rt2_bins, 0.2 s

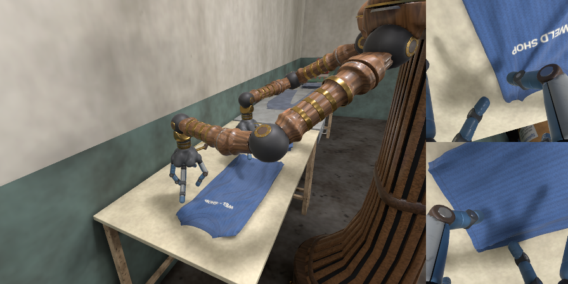R 602 -48 919, -5 -1 -100, 94 34 -5, 68, tips 0 -44 179, 146 0 157, 0 44 179, -146 0 157. L 739 374 914, -3 0 -100, -94 -35 3, 49, tips 0 36 176, 143 0 160, 0 -32 175, -144 0 160. Base. Camera 218 1127 1492, 42 -82 -39, -90 -44 -6

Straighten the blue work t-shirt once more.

0 109 145 125 127 126 154 167 128 128 128 128 128 128 128 128 128 128 128 128 122 105 126 129 126 152 167 128 130 129 128 128 128 128 126 129 128 128 128 128 128 128
